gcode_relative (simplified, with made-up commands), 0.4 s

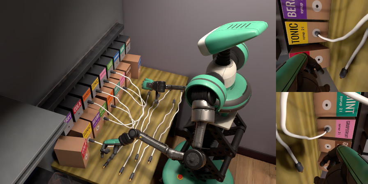R 490 -52 79, 24 -70 -67, 95 32 0, 16, tips 15 25 124, 15 68 125, 7 44 74, -9 40 66, -21 39 60. L 397 572 75, 2 74 -67, -100 3 1, 15, tips 15 -26 125, 15 -69 126, 7 -43 74, -10 -40 66, -21 -39 60. Base. Camera -153 1120 1264, 39 -62 -68, -85 -53 0

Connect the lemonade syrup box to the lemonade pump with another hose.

T1 G91 G1 X0.9 Y-2.6 Z-10.3
T2 G91 G1 X0.6 Y-0.4 Z-9.6
